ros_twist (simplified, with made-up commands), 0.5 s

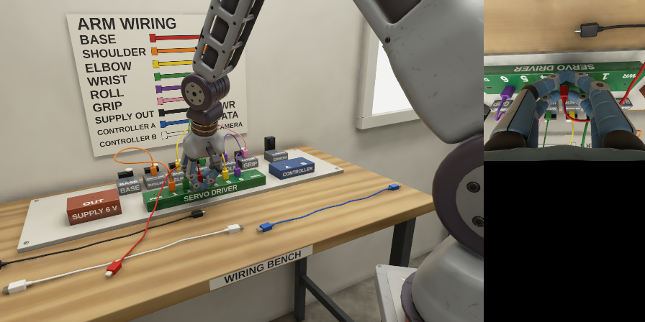R 773 -357 63, 22 -28 -94, 77 63 -1, 0, tips 18 -2 146, 18 6 148, -18 12 146, -18 -13 146. Camera 481 345 376, 24 -91 -34, -97 -24 -4

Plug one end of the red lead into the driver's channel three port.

twist: {linear: {x: 0.001, y: -0.001, z: 0.007}, angular: {x: 0.00, y: 0.00, z: 0.00}}
gripper: {position: 0.018}
thumb: {thumb_x: 0.000, thumb_y: -0.081, thumb_z: 0.036}
index: {index_x: 0.000, index_y: 0.102, index_z: 0.059}
middle: {middle_x: 0.000, middle_y: 0.089, middle_z: 0.052}
ring: {ring_x: 0.000, ring_y: -0.084, ring_z: 0.050}
